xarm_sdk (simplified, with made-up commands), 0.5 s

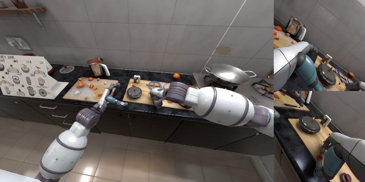R 616 -45 9, 0 0 -100, 88 48 0, 16, tips 24 32 133, 26 83 135, 9 54 93. L 607 185 71, 55 -78 -30, -83 -54 -13, 119, tips 21 26 145, 30 -143 146, 6 -143 147. Base. Head 10 47. Camera 212 14 547, 67 12 -73, 17 -99 0
right.set_servo_cartesian([615.8, -45.0, 9.0, 179.9, -0.1, 118.5])
right.set_gripper_position(118)
right.move_thumb(24.1, 32.0, 133.3)
right.move_index(25.6, 83.5, 134.7)
right.move_middle(8.8, 54.3, 93.1)
left.set_servo_cartesian([607.2, 185.5, 70.9, -157.1, -70.8, -78.6])
left.set_gripper_position(850)
left.move_thumb(21.4, 26.5, 144.7)
left.move_index(29.7, -142.7, 145.7)
left.move_middle(5.8, -143.1, 146.7)
base.move(0.0, 0.0, 0.0)
head.move(9.9, 46.9)

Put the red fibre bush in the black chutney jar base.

right.set_servo_cartesian([615.7, -45.1, 7.0, 180.1, -0.1, 118.5])
right.set_gripper_position(62)
right.move_thumb(24.1, 37.0, 133.3)
right.move_index(26.6, 77.4, 135.2)
right.move_middle(8.8, 54.3, 93.2)
left.set_servo_cartesian([607.4, 185.5, 71.1, -157.2, -70.8, -78.5])
left.move_thumb(21.3, 27.2, 144.8)
left.move_middle(5.8, -142.9, 146.6)
base.move(-0.2, 0.2, 0.0)
